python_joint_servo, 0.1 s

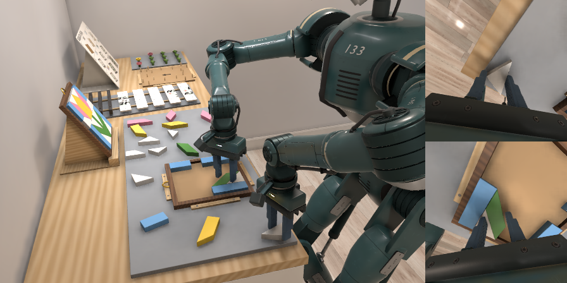R joints 81 25 -97 104 -101 82 35, 404 -57 46, -1 -1 -100, 71 -71 0, 37. L joints 101 47 -125 127 -101 64 102, 337 185 35, 0 0 -100, 38 -93 0, 36. Torso joints 374. Base. Camera 604 845 645, -16 -87 -47, -98 21 -6
right.servo_j([1.411, 0.442, -1.690, 1.817, -1.754, 1.436, 0.610])
right.gripper.move(0.037)
left.servo_j([1.755, 0.819, -2.185, 2.209, -1.761, 1.117, 1.779])
left.gripper.move(0.036)
torso.move(0.374)
base.move(0.000, 0.000, 0.000)

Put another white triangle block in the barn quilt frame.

right.servo_j([1.417, 0.443, -1.685, 1.822, -1.747, 1.442, 0.612])
right.gripper.move(0.043)
left.servo_j([1.765, 0.823, -2.180, 2.215, -1.751, 1.124, 1.776])
left.gripper.move(0.000)
